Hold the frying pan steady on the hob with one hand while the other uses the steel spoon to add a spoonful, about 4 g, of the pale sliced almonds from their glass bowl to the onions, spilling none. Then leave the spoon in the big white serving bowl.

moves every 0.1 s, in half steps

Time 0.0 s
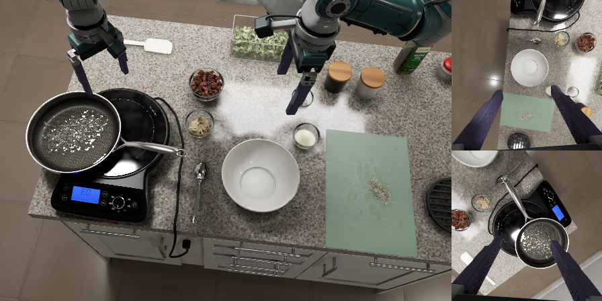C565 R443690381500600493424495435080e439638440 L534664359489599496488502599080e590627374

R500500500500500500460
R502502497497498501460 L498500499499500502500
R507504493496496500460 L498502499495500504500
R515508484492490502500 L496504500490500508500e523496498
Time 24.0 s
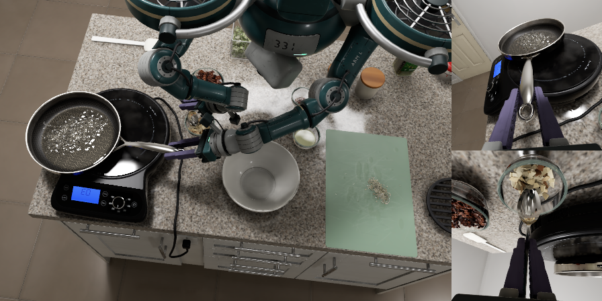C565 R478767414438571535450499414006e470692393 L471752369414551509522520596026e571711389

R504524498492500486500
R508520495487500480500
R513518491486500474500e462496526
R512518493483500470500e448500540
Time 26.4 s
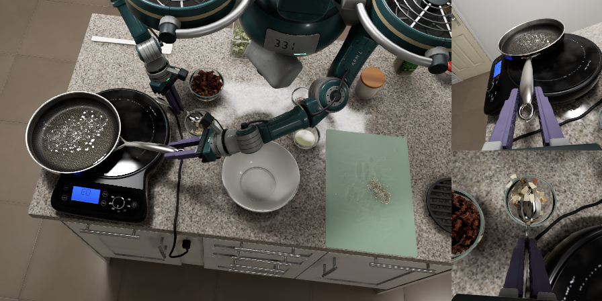C565 R475779416531592475449495414006e441679459 L471752369414551509522520596026e571710389

R500492500491500485500
R498494499491500487500
R493496500492500490500
R492496502492500490500
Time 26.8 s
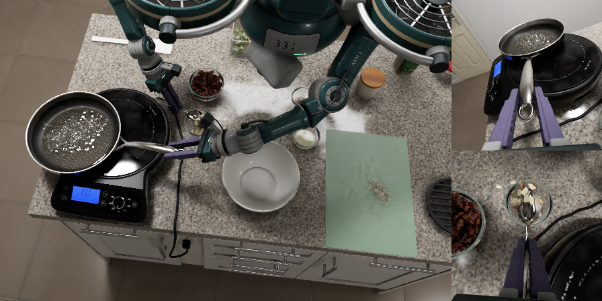C565 R474778416538588471448494415006e441677459 L471752369414551509522520596026e570710389

R498494499494500491500
R510496495
R508498495
R499498502e500496496
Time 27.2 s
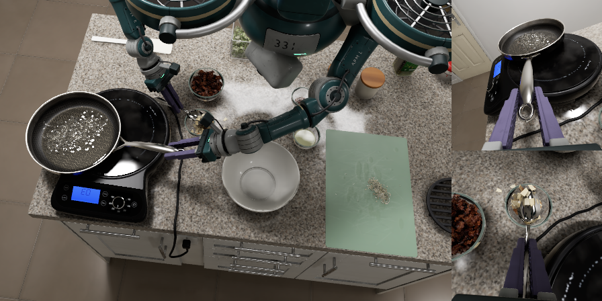C565 R475777416541586469448494415006e441678461 L471752369414551509522520596025e570710389

R493498503
R500500500
hold
R504500498
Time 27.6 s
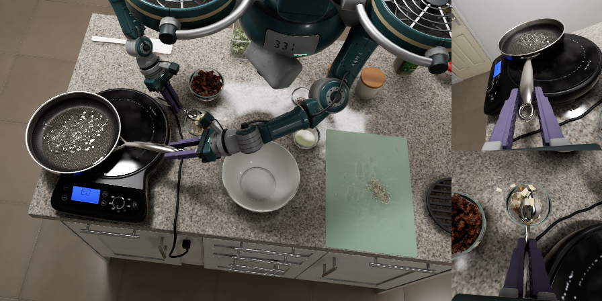C565 R475777416541586469448494415006e441677460 L471752369414551509522520596025e571711388

R501498498
hold
hold
R498496499512496500500
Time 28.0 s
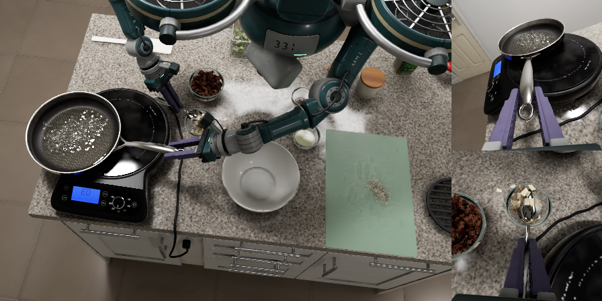C565 R475777416541586469448494415006e441677460 L471752369414551509522520596025e571711388

R496492500522494502500
R494488501527496510500
R494486501523498519500
R494486501519500526500
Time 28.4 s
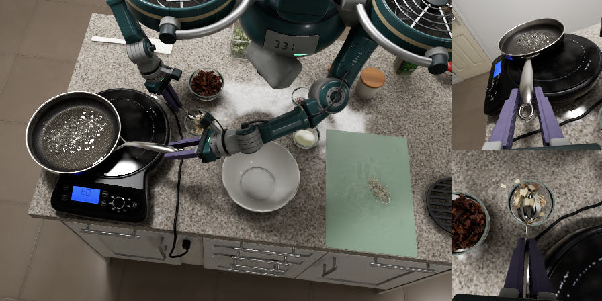C565 R474775417534593485451504413006e440675456 L471752369414551509522520596025e571711389

R494486501518502531500
R494484501519502533500
R494480498522502536500
R495480497522502536500
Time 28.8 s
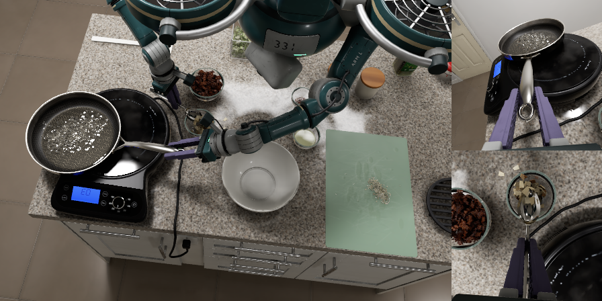C565 R473772417513599497449504414006e440676454 L471752369414551509522520596025e571711389

R498482499525502535500
R501486498522502536500
R503486499522502536500
R504488498522500536500
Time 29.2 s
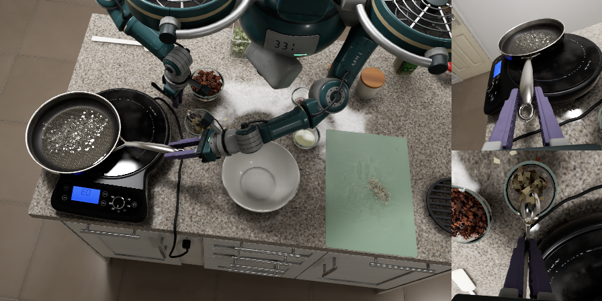C565 R474769416490599511447504415006e439688444 L471752369414551509521520596025e571711389

R504492498522500536500
R505496496522500536500
R508498495521500535500
R509502494517500530500e543552425
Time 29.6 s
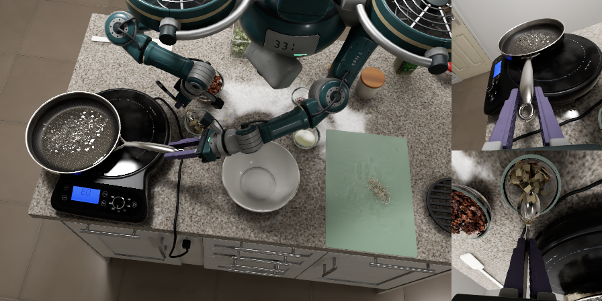C565 R475768416468591525446504416006e445703428 L471752369414551509521520596025e571711389

R509508494514500526500e540534433
R506510494510500518500e532520449
R505512496507500512500e523512467
R504512498501500503500e507500485
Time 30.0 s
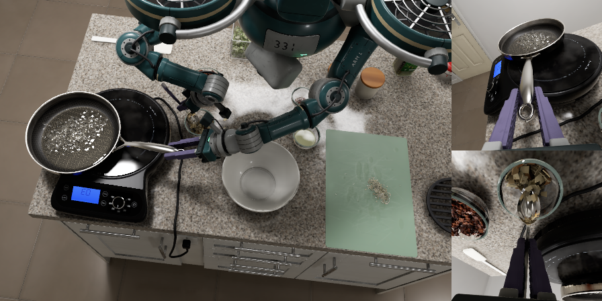C565 R477770415457585530446503416006e452708418 L471752369414551509521520596025e571711388

R504512498496500495500e496492500
R501512498493500488500
R503510499492500486500
R504510498491500485500
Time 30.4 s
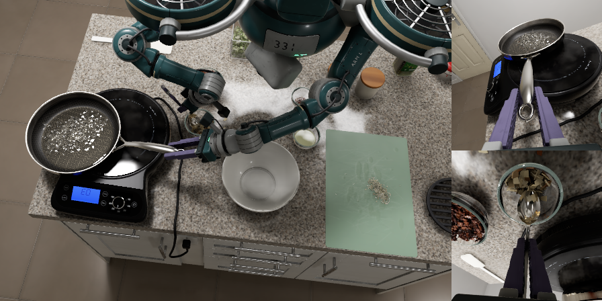C565 R477772415463589526446503416006e450706420 L471752369414551509521520596025e571711388

R505510496491500485500
R505512496492500483500
R505510496492500483500
R504512498489500484500
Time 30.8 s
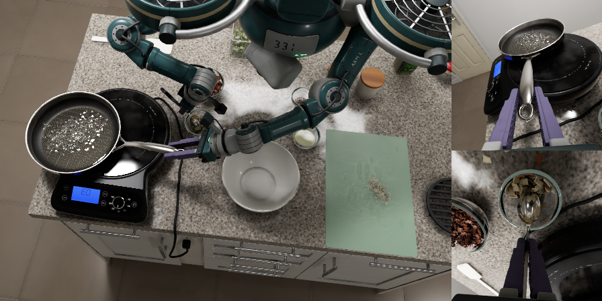C565 R478774414474594521446504416006e447703424 L471752369414551509521520596025e571711388

R501512498489500484500
R501512498489500481500
R499510497490500482500
R499508497
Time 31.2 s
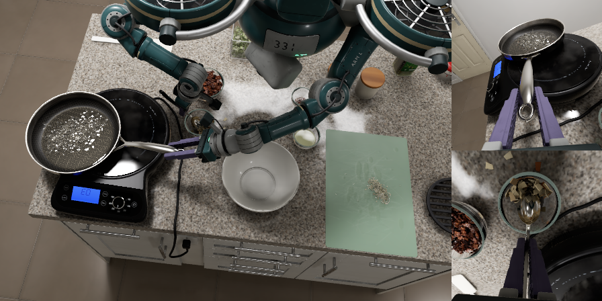C565 R478777414485598515447505415006e443699431 L471752369414551509521520596025e571711388

hold
R500500500498500499500
hold
R500500500
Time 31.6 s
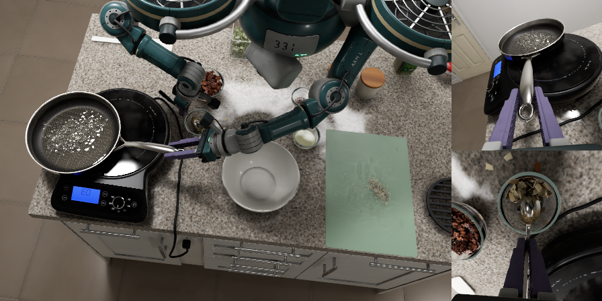C565 R478777414486598514447504415006e442698433 L471752369414551509521520596025e571711388

hold
hold
hold
hold
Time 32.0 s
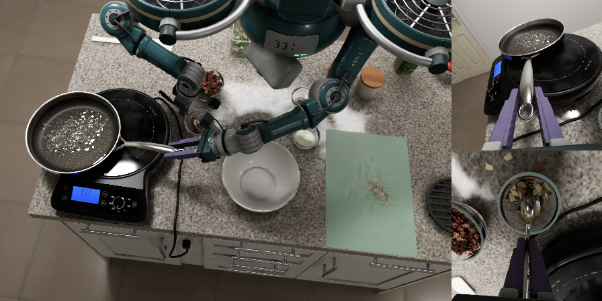C565 R478777414486598514447504415006e442698433 L471752369414551509521520596025e571711388

hold
hold
hold
hold
